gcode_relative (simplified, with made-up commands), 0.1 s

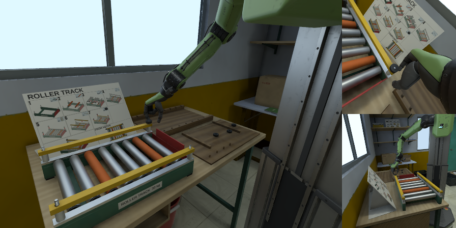R 257 -488 128, -2 1 -100, 86 -51 -2, 22, tips 15 19 124, 15 70 125, 7 43 74, -10 41 66. Base. Camera 336 304 445, -19 -92 -34, -98 19 4

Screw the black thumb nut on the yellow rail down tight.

G91 G1 X6.0 Y-0.2 Z-0.7 A-0.3 B-0.8 C-0.1 S20.3
M100 (thumb) 0.0 1.4 0.0
